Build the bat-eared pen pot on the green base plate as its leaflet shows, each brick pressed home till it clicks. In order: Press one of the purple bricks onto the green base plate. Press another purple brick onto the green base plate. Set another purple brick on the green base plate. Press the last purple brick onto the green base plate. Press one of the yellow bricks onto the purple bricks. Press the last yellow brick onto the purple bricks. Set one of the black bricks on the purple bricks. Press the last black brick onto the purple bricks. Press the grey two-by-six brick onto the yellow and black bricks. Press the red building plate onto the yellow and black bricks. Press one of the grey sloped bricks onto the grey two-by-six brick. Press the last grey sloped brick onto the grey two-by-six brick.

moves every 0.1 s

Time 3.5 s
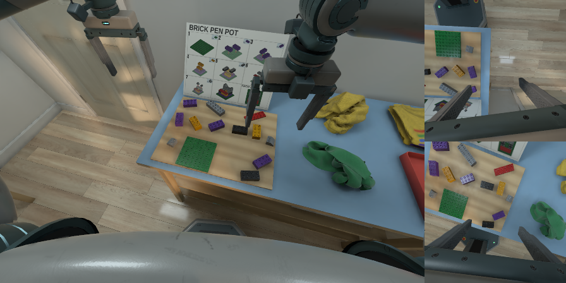C557 R539588323500600500600500493128e623532318 L431587376500600500400500507128e368532321

R501499499 L500499499500500500460
R507499497 L503502500500503500460
R516499495 L508507502500508500460
R533499491 L517516506500516500460
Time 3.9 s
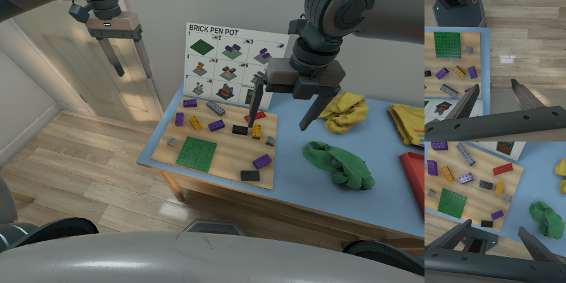C557 R542588322500600500600500493128e625532316 L432588377500600500401500512072e368532322

R551498487 L526525511500524500461
R565498483 L534533514501532500500
R573497480 L538538516501537500500
R577497479 L540541517501539500500
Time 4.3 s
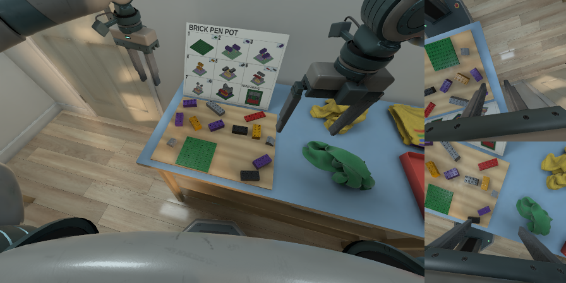C557 R559587318499600500600501493128e641535300 L441597381500600500409500541048e375537328

R578497479 L541542517501540500500e536520526
R578498479 L541543518500540500500e538521525
R578498479 L540542518501540500500e538520523
R574498480 L540542518501540499500
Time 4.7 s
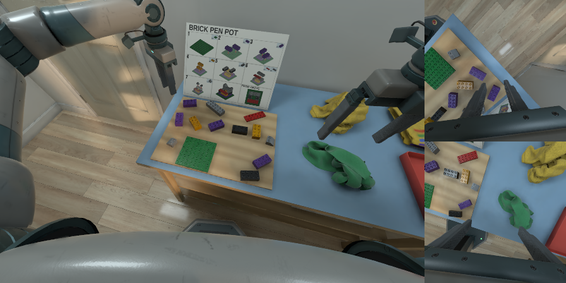C557 R588587311499600500600501493128e657540273 L456613388500600499440501580048e386544336

R568497481 L539543518501540499500
R556497484 L537541516501538500500
R542498488 L533539515501533500500
R526498493 L525533511501526500500
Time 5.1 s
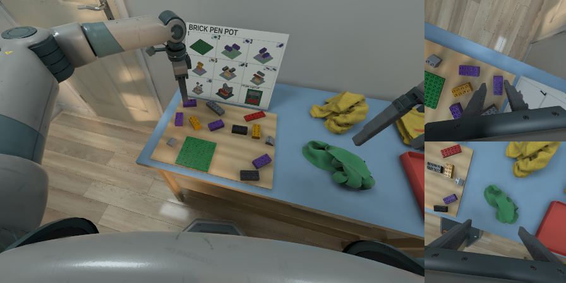C557 R605586306499600500600501493128e663544251 L468626394500600499477501597048e398551342

R513498496 L516526508501517499500
L509517504501510499500
hold
R499499499
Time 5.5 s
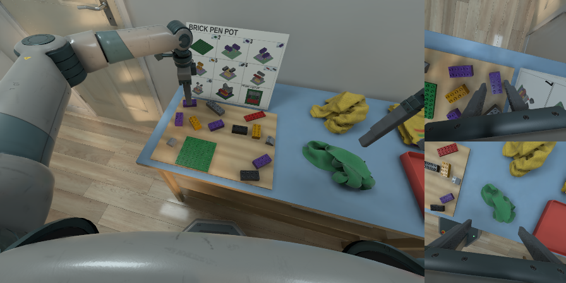C557 R608586306500600500600500493128e664544247 L471632395500600500489500599048e403556344

L500500499
hold
L499500499500500500500
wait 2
R498498498
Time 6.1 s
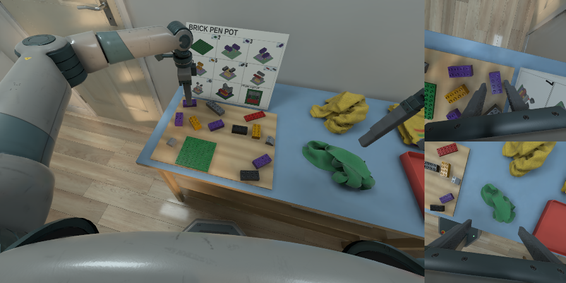C557 R608586306500600500600500493128e664544247 L471632395500600500489500599048e403556344

hold
hold
R498498499
hold
hold
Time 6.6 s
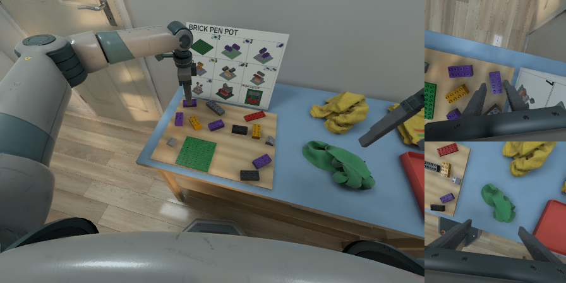C557 R607586305500600500600500493128e664544248 L471632395500600500489500599048e403556344

hold
L499505500
L499511501
L499515501
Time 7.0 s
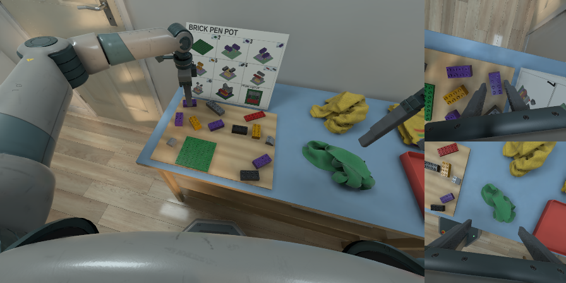C557 R607586305500600500600500493128e664544248 L471634396500600500489500599048e404557344

L498514500e504505501
L498509500
hold
L499501499
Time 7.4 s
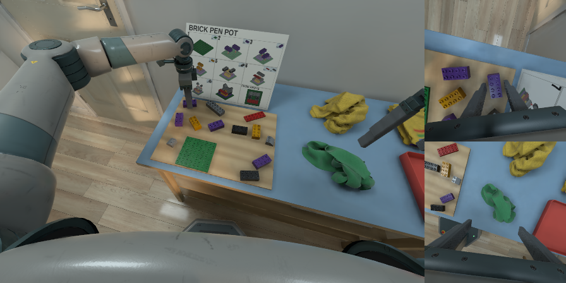C557 R607586305500600500600500493128e664544248 L471638396500600500489500599048e404558344

hold
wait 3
L499498498
hold
hold
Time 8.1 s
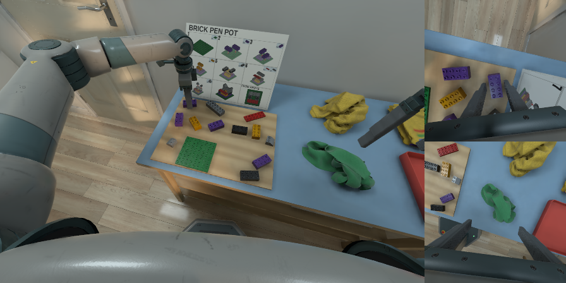C557 R607586305500600500600500493128e664544248 L471638395500600500489500599048e404558344

hold
hold
L499499499500500500460
L499499499500500500460
L499499499500500500460
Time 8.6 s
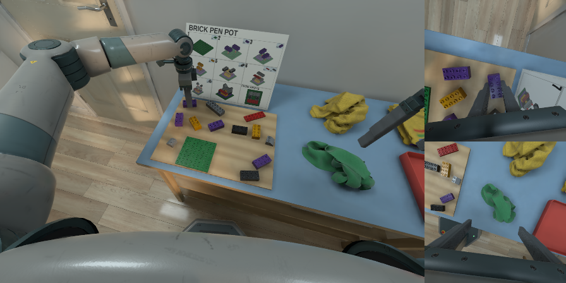C557 R607586305500600500600500493128e664544248 L471638395500600500489500599030e404558344

hold
L499494499
L499485499
L500472495500501500500
L503461487500502500500
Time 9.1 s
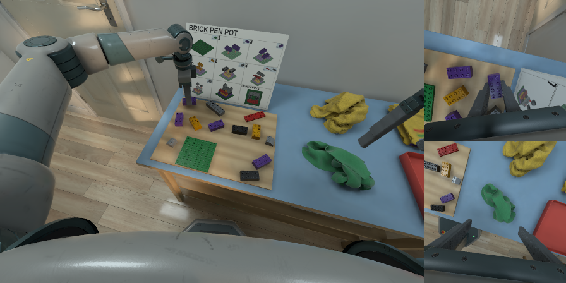C557 R607586305500600500600500493128e664544247 L471633395500600500490500599030e403556344

L507460472500505500500
L513467453500508500500
L516477438500511500500e488488496
L519487429499513500500e491491497
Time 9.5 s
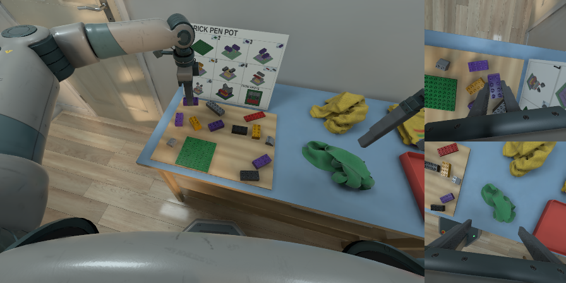C557 R607586305500600500600500493128e664544248 L474623383500600501497499600030e399551342

L520494425499514500500e495495498
L521498423498514500500e499499500
L521502423498514500500e505502502
L521505423498514500500
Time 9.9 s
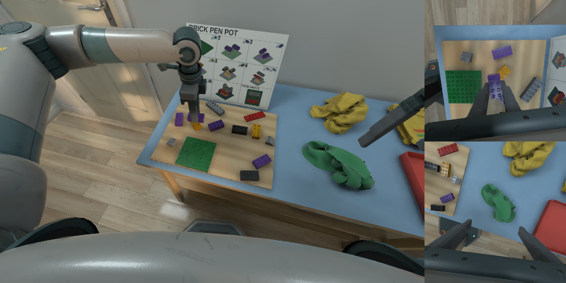C557 R607586306500600500600500493128e664544248 L482622356500600501515499599030e398549342

L519513429499513500500
L515524440499511500500
L511530456499508500500
L506529473
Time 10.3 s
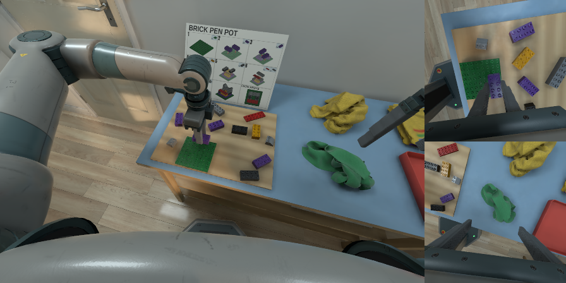C557 R607586306500600500600500493128e664544248 L487629338499600500526500597030e403554344

L503522486
hold
hold
hold
